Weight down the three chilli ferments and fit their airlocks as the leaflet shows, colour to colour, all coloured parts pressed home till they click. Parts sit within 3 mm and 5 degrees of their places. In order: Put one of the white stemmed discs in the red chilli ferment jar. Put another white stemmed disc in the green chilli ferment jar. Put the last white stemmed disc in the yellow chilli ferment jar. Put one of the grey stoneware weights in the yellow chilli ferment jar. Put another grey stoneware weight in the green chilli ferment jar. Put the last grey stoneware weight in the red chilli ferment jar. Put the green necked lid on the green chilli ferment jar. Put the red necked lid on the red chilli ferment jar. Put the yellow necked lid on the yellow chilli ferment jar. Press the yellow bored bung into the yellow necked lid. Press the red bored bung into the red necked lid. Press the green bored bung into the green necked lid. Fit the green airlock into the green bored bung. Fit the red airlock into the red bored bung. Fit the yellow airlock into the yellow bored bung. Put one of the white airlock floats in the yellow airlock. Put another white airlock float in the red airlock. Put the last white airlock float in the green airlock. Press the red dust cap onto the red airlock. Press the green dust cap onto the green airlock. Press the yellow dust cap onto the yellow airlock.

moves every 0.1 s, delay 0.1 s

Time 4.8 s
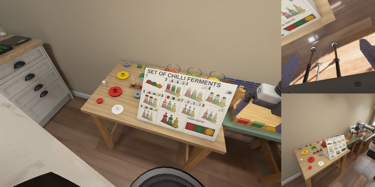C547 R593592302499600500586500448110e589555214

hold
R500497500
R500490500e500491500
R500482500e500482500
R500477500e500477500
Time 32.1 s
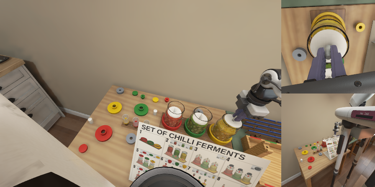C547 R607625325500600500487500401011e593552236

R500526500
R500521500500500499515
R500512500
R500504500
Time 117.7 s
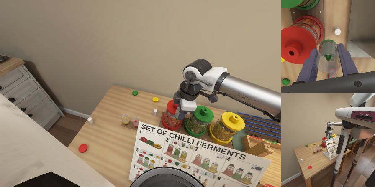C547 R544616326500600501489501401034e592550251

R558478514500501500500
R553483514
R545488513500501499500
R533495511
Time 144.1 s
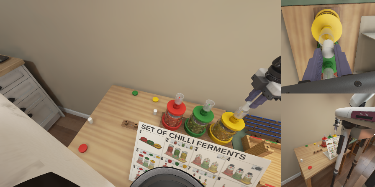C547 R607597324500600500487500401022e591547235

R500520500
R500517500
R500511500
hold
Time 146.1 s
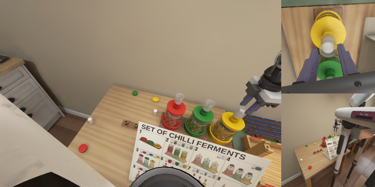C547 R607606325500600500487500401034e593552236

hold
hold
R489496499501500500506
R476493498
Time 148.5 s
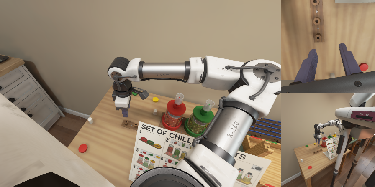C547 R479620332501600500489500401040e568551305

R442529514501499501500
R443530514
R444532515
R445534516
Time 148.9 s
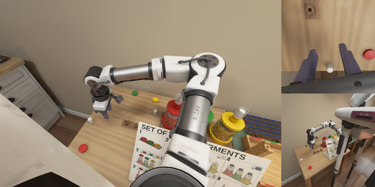C547 R455633337501600500489500401040e545556323

R446535517
R448536517
R454534516
R462531514
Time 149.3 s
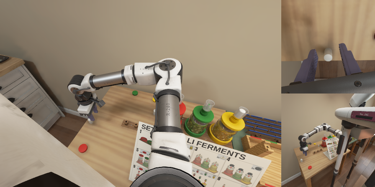C547 R433648343501600500489500401040e522566332

R473525511
R483518508
R493509505
R498503503500500501500
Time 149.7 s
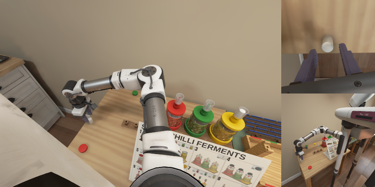C547 R422657346501600500489500401040e508573334

R500500502
hold
R501500500
R502504500
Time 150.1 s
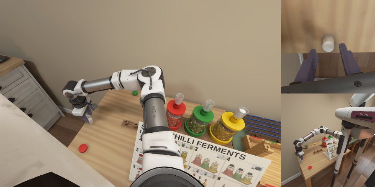C547 R422658347500600500489500401040e508574335

R503508500
R502510501
R501509501500500500479
hold
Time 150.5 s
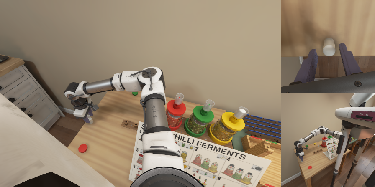C547 R423661347500600500489500401040e509575335

hold
hold
hold
hold
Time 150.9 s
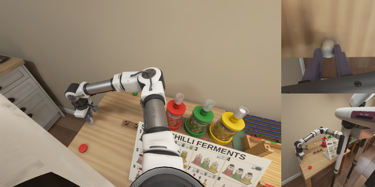C547 R423661347500600500489500401022e509576335

R501499500500500500495
R504492500
R509482501
R521472504
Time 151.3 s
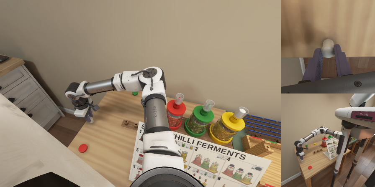C547 R424659347500600500489500401022e509575335

R533465506
R544462506
R549461506
R551461505
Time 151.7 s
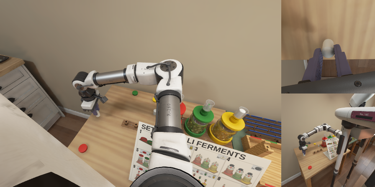C547 R439644349500600500489500401022e523567332

R553462505
R554464505e549483477
R555465504
R556466502
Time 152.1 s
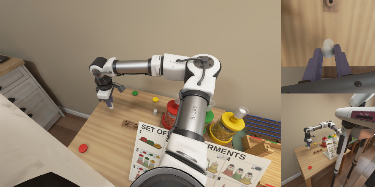C547 R461629352499600500489500401022e544558324

R557468501
R558470500
R558471499500501499500
R559473498
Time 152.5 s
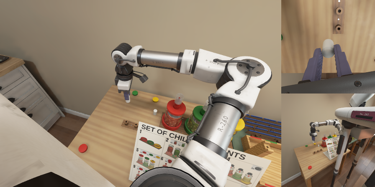C547 R485615352500600500489500401022e562552310

R560475497
R561476495499501500500
R561478494
R561480492
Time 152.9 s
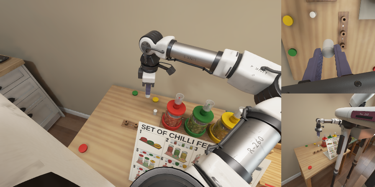C547 R510604350499600500488500401022e577549292

R561482492
R557486492
R551490492
R539496493
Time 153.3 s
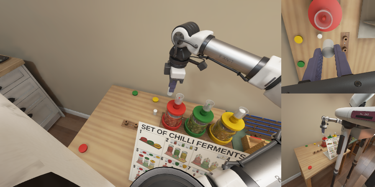C547 R535597347499600500488500401022e586549275

R527501495
R514510498500501499500
R505517500
R500519501
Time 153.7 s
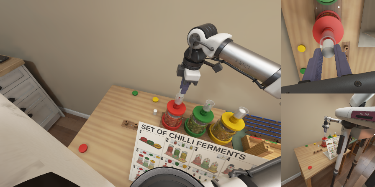C547 R545599345500600500487500401022e590551267

R500517501
R500510500
hold
hold
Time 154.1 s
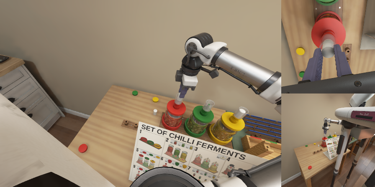C547 R545605345500600500487500401022e591554267

R500500500
R500501500
R499502500
R499504501
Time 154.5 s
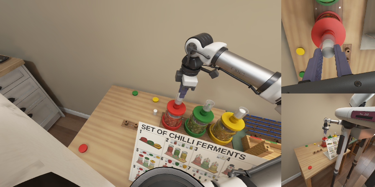C547 R545605345500600500487500401022e591554267

R500505501
R500505500
hold
R500501500500500500512
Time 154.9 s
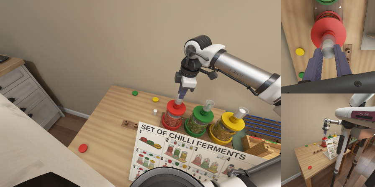C547 R544607345500600500487500401022e591555267

hold
hold
hold
hold
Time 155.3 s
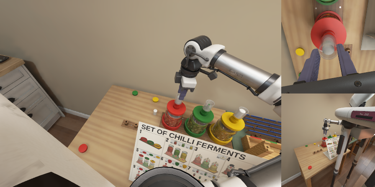C547 R544607345500600500487500401032e591555267

hold
hold
R500496500
R500493500
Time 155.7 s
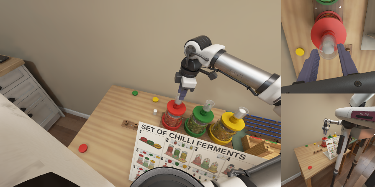C547 R544607345500600500487500401034e591555267

hold
R500498500
hold
hold
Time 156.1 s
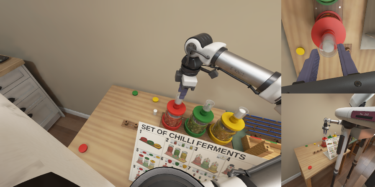C547 R544605345500600500487500401034e591554267

R492500500500500500506
R483501502
R472510505
R466523508
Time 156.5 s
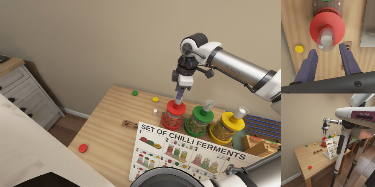C547 R540606346500600500487500401040e590554269

R464536513
R468544517
R476550520
R483553522
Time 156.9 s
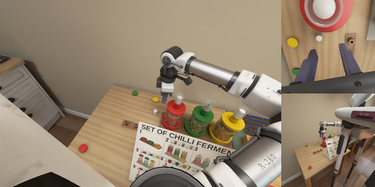C547 R526622351500600500487500401040e586558282

R489555521
R494555518
R497550513
R499543509
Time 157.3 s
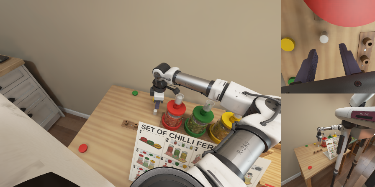C547 R521645359500600500487500401040e582569293

R500532505
R501522502
R501511501
hold
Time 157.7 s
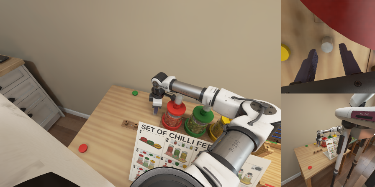C547 R521657361500600500487500401040e581577296

R500500500
hold
hold
Re497484503
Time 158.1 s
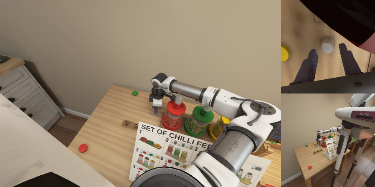C547 R521657361500600500487500401040e581578296

R499500500e492464507
Re487453509
Re483452509
Re480456509
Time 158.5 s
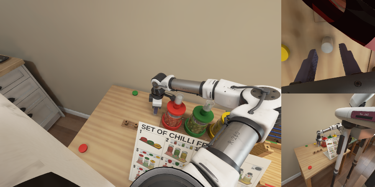C547 R521657361500600500487500401040e578565298

Re478459509
Re475462509
Re473465509
R499500500e472468508
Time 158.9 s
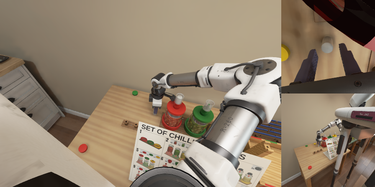C547 R521657361500600500487500401040e569548302

Re471471508
R499499501500499500500e471475508
Re480483505
hold
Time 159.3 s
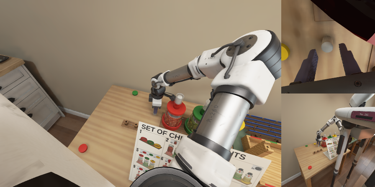C547 R521657361500600500487500401040e556535306

hold
hold
R502505500
R503509500e507510501
